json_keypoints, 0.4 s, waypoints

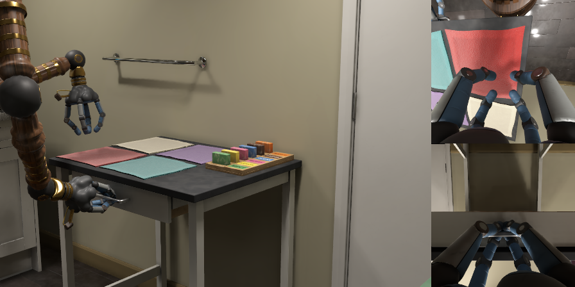R 430 -237 736, 94 0 -35, 25 71 66, 1, tips 0 -10 179, 9 1 180, -1 10 179, -10 0 179. L 599 100 919, 0 -21 -98, -71 69 -15, 49, tips 0 35 179, 34 0 178, 0 -34 178, -34 0 178. Base. Camera -784 -1778 1327, 74 64 -20, 65 -76 0
{"right": {"points": [317.4, -237.6, 777.6, 427.4, -244.8, 729.1, 432.5, -230.2, 742.8], "thumb": [0.0, -10.1, 179.4], "index": [8.9, 0.5, 179.6], "middle": [-0.5, 10.2, 179.5], "ring": [-10.2, -0.1, 179.2]}, "left": {"points": [598.8, 124.3, 1036.3, 574.3, 123.5, 913.9, 623.2, 75.7, 923.9], "thumb": [0.0, 34.6, 179.0], "index": [34.1, 0.0, 178.3], "middle": [0.0, -34.1, 178.3], "ring": [-34.1, 0.0, 178.3]}, "base": [0.0, 0.0, 0.000]}

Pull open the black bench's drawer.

{"right": {"points": [312.6, -237.3, 777.5, 422.7, -244.2, 729.2, 427.6, -230.1, 742.5], "thumb": [0.0, 20.4, 157.2], "index": [-33.4, -0.3, 143.4], "middle": [-0.5, -30.1, 144.2], "ring": [29.7, -0.3, 145.4]}, "left": {"points": [598.7, 124.2, 1036.5, 574.0, 123.7, 914.0, 623.3, 75.5, 924.0], "thumb": [0.0, 35.1, 178.4], "index": [34.9, 0.0, 178.3], "middle": [0.0, -35.0, 178.3], "ring": [-34.9, 0.0, 178.3]}, "base": [0.0, -0.2, 0.000]}
